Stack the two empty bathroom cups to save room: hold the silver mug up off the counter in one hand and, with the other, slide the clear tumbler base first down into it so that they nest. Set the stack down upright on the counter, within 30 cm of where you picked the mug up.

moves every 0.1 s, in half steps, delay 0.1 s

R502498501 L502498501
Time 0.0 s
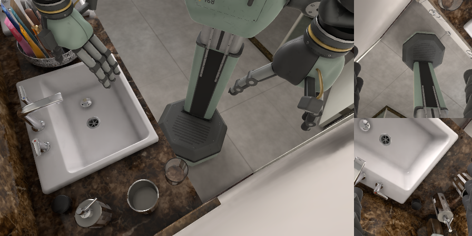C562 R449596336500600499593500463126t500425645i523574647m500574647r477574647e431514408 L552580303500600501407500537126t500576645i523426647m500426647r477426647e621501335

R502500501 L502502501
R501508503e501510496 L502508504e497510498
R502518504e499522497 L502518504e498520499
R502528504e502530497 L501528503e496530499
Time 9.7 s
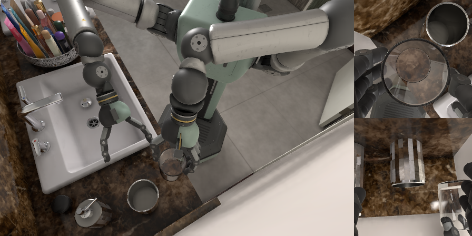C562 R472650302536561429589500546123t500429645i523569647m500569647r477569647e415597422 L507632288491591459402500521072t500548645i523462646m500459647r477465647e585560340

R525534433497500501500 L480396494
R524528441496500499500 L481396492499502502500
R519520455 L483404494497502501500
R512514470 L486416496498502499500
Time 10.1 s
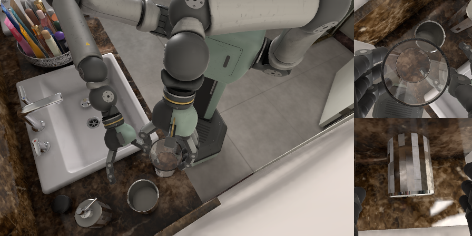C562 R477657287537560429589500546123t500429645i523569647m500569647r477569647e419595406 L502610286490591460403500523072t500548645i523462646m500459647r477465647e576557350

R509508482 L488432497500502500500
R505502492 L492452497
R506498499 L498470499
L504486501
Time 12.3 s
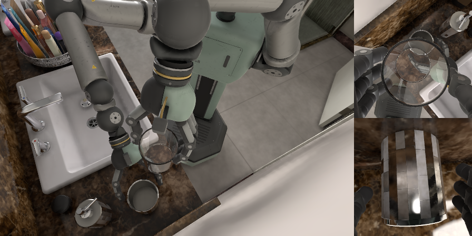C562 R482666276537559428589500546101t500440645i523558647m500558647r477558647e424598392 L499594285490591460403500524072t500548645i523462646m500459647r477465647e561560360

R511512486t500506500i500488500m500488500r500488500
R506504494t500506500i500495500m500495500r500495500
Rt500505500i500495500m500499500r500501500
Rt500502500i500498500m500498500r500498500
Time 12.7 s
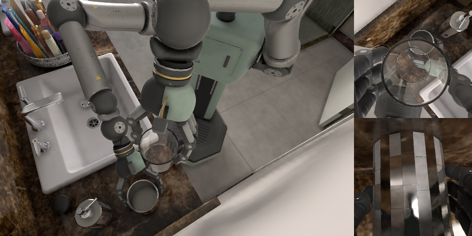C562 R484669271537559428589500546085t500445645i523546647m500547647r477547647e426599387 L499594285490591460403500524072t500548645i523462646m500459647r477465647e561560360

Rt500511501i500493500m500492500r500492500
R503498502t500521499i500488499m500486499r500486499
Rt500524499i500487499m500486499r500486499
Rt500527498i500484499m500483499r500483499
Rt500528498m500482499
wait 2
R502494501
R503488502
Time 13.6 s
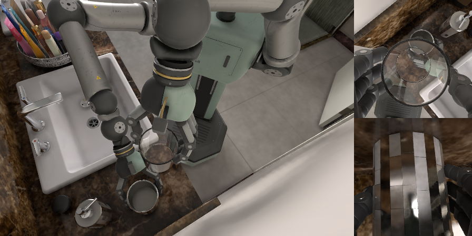C562 R484669272537559428589500545082t500446645i523543647m500545647r477545647e426599387 L499594285490591460403500524072t500548645i523462646m500459647r477465647e561560360

R504478505
R509466508
R514458519
R519452529500502500500e496484521
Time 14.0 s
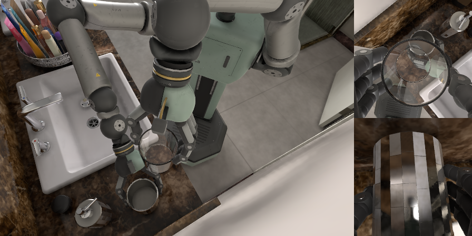C562 R485665273537559428589500546082t500446645i523543647m500545647r477545647e426596390 L498594285490591460403500524072t500548645i523462646m500459647r477465647e561560360

R524450540500504500500 L504496505500502500500
R529450547 L502496508500504500500
R534452551499504502500 L501494513500504500500
R534454551 L502492516500506500500
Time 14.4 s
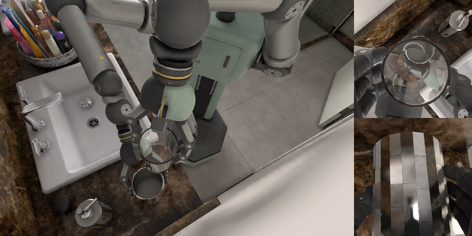C562 R490655281535559428590500544082t500446645i523543647m500545647r477545647e426591396 L498594286489591460403500526072t500548645i523462646m500459647r477465647e562560361

R529460543500504500500 L501492517501506498500
R521468533 L501494517501506498500
R516478523500502500500 L497494515
R512486515 L501494510500504500500
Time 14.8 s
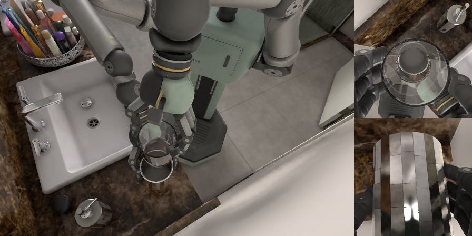C562 R494648289533559426591500541082t500446645i523543647m500545647r477545647e426587400 L498593289489591461404501529072t500548645i523462646m500459647r477465647e562559362

R507490507 L503496507
hold
hold
hold
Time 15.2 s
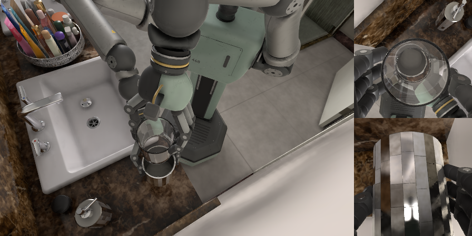C562 R496647291533559426591500541082t500446645i523543647m500545647r477545647e427585401 L497593290488591461405501531072t500548645i523462646m500459647r477465647e562559363

L505504503
L506514502
L507528500
L507540500
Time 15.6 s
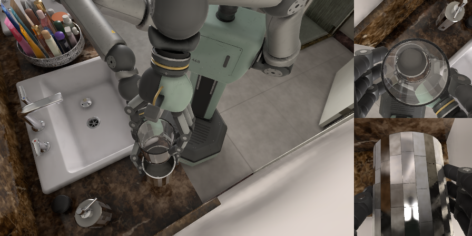C562 R496647291533559426591500541082t500446645i523543647m500545647r477545647e427585401 L497594290489592461405501531072t500548645i523462646m500459647r477465647e563558362

L507550500
L506554502
L505552503
L503548502
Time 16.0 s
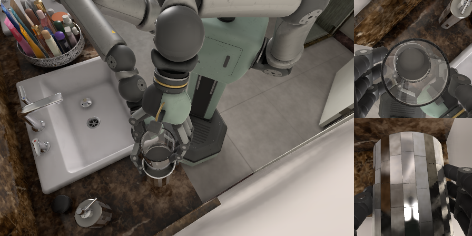C562 R496647290533559426591500541082t500446645i523543647m500545647r477545647e427585401 L498605289489592461405501531072t500548645i523462646m500459647r477465647e571558354

L504542501
L505536503i500510499r500507498
L505534503
L503532502
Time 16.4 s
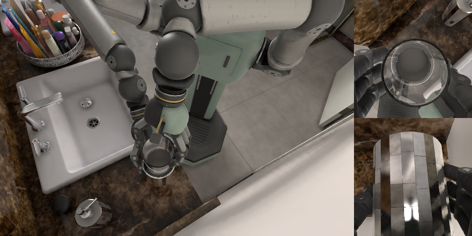C562 R496647291533559426591500541082t500446645i523543647m500545647r477545647e427585401 L498615289489592461405501531072t500548645i523462646m500459647r477465647e575559348

L503532502
L505532503
R502494501496500502500 L505526503498500503500
R500492500494500506500 L505518503495500508500
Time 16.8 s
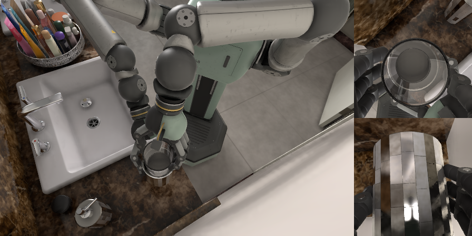C562 R496647291533559426591500541082t500446645i523543647m500545647r477545647e427585401 L498623289489592461405502531072t500548645i523462647m500459647r477465646e577560344

R499488497488500511500 L509506504488500511500
R500484493482500517500 L510496507482500517500
R497480491477500521500 L512488508477500521500
R495478490475500524500e502500494 L512484508475500524500
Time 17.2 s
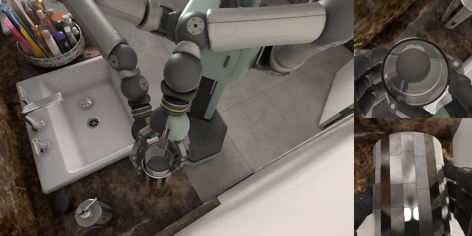C562 R495645289529555422591510540082t500446645i523543647m500545647r477545647e427584401 L499626289482587454405496531072t500548645i523462647m500459647r477465646e585560341

R493478488472500525500e501502491 L512484508474500526500
R493478488472500525500e503500492 L510486507474500526500
R493480488472500525500 L510488507474500526500
R493478488472500525500 L510492507474502526500
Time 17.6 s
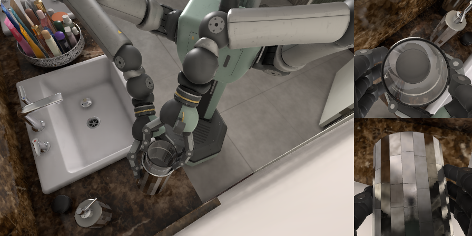C562 R493641286520543412587535536082t500446645i523543647m500545647r477545647e428584400 L500623290467571438407485533072t500548645i523462647m500459647r477465646e596558340

R493478488472500525500 L509492504472500525500
R496480488472500525500 L508494503472500525500e508498505
R494480487472500525500 L505496503474500526500
R493480488474500526500 L506498502474500526500
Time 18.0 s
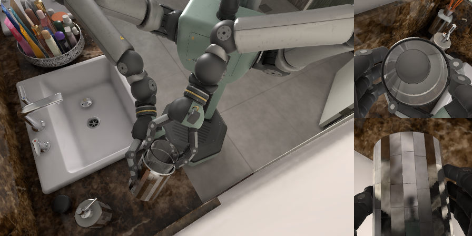C562 R491637283513527405578557526082t500446645i523543647m500546647r477545647e428585399 L501622290456550426410475537072t500548645i523462647m500459647r477465646e601558340

R493480488476500522500 L506498502476500522500
R495482492479498517500 L504498501478500519500
R496486495485500512500 L502498501486500515500
R498492499490500508500 L501498503492500509500
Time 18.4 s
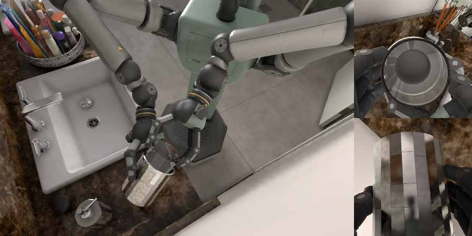C562 R489633280510512401568572515082t500447645i523543647m500546647r477545647e427588397 L502621290449529419415468542072t500548645i523462647m500459647r477465646e598558340

R502494501 L503496502495500504500
hold
R503494502499500502500
hold
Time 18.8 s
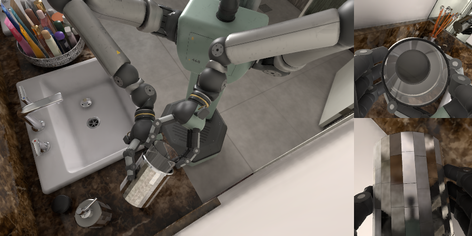C562 R488632279509508401565575512082t500447645i523543647m500546647r477545647e426589396 L502621290448524418417467544072t500548645i523462647m500459647r477465646e597558340

L503496502499500502500
hold
L503498502t500490500i500505500m500507500r500504500
Lt500499500i500501500m500501500r500501500
Lt500501500i500499500m500499500r500499500
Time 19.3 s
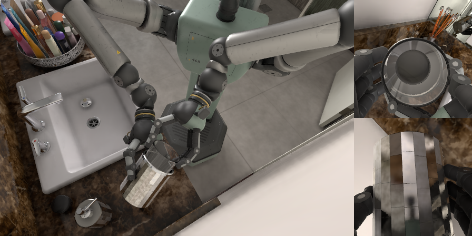C562 R488632279509508401565575512082t500447645i523543647m500546647r477545647e427589396 L502621289448523418417466544073t500549645i523461647m500458647r477464646e597558340

L502496504t500501500
Lt500501500i500499500m500499500r500499500
Lt500501500i500499500m500499500
L506498506t500505500i500495500m500495500r500495500
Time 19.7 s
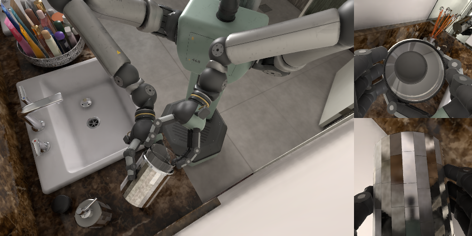C562 R488632280509508401565575512082t500447645i523544647m500546647r477545647e426589396 L502621290448523418417466544077t500551645i523461647m500456647r477462646e597558340

L509494508t500507500i500488500m500491500r500488500
R505496503500500500500 L511488512t500510500i500485500m500489500r500483501
R505500503502500497500 L515480517t500512500i500484500m500488500r500482501
R505508503507498493500 L514476516t500508500i500490499r500488500e517500496
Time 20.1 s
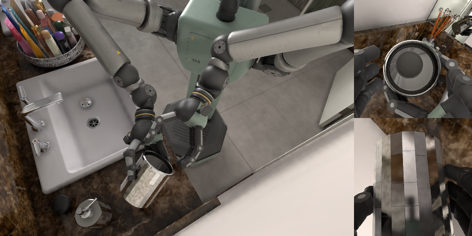C562 R488633279509509401565575513082t500447645i523544647m500546647r477545647e427589396 L503620291447523418417466544092t500557645i523449647m500448647r477450647e598557341

R506518502515498488500 L507474512t500504500e514506485
R506528502521496483500 L499480504t500499500e507508485
R506536502525496480500 L495486497i500499500e499508490
R505540503529496478500 L493492496t500498500e495508492
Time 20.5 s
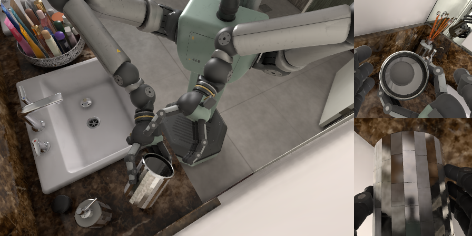C562 R489639279513520403572565523082t500447645i523544647m500546647r477545647e427589396 L504615292448523418417466544103t500562645i523442646m500441647r477441647e601557341

R507538504529496478500
R508538503529496478500 L501498503
R511536502527496477500
R513534502527496477500e496516488
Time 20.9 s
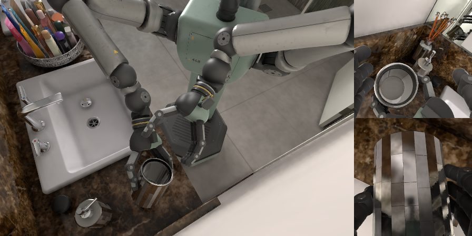C562 R491648279521538410581545538082t500447645i523544647m500546647r477545647e427589395 L503615292448523418417466544102t500560645i523441647m500441647r477441647e601558340

R515532503529494478500
R516530501530494476500
R518530502530496476500
R518530502526496479500
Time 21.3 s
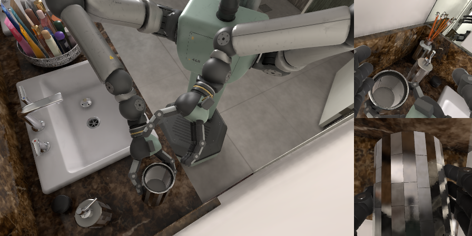C562 R494657279533552421585520549082t500447645i523544647m500546647r477545647e426592393 L503615292448523418417466544102t500560645i523441647m500441647r477441647e601558340

R515528503521496483500
R511526502516498486500
R508524503511498490500
R505522503
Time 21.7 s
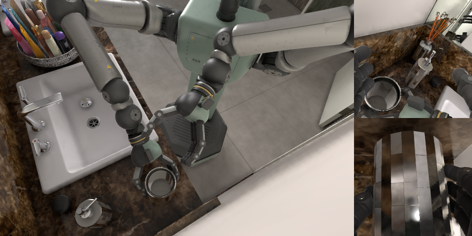C562 R497664279541559430585502552082t500447645i523544647m500546647r477545647e427595389 L503615292448523418417466544102t500560645i523441647m500441647r477441647e601558340

R503520502
R502512504
R501506503
R501502503500500500500
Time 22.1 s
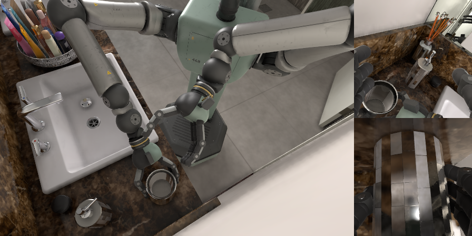C562 R497669279542559431585501553082t500447645i523544647m500546647r477545647e427597387 L503615292448523418417466544102t500560645i523441647m500441647r477441647e601558340

hold
hold
hold
hold
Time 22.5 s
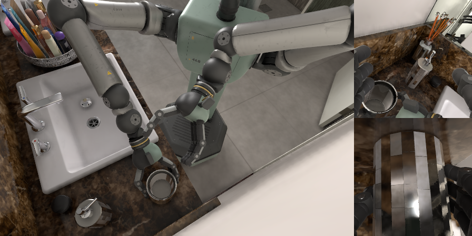C562 R497669279542559431585500553082t500447645i523544647m500546647r477545647e427597387 L503615292448523418417466544102t500560645i523441647m500441647r477441647e601558340

L499498502
hold
hold
L501498503
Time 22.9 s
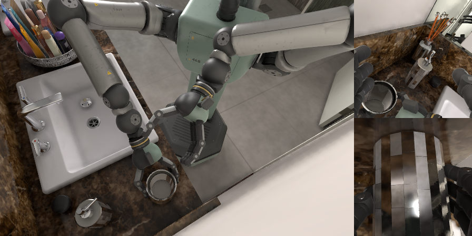C562 R497669279542559432585500553082t500447645i523544647m500546647r477545647e427597387 L502615292448523418417466544102t500560645i523441647m500441647r477441647e601558340

hold
R502502501t500521499i500488499m500487499r500487499
R501500503t500507501i500496500m500495500r500496500
Rt500499500i500501500m500501500r500501500
hold
Ri500501500m500501500r500501500
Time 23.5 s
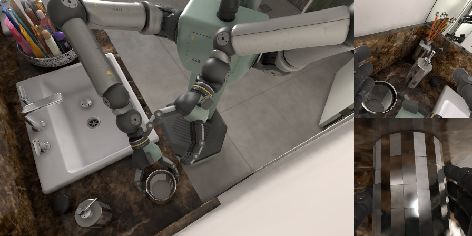C562 R497669279542559431585500553085t500445645i523545647m500547647r477546647e427597387 L502615292448523418417466544102t500560645i523441647m500441647r477441647e600558340

Rt500499500i500501500m500501500r500501500
R501498503t500498500i500503500m500503500r500503500
R498492506t500495500i500510500m500507500r500508500
R497484512t500492500i500513500m500510500r500511500
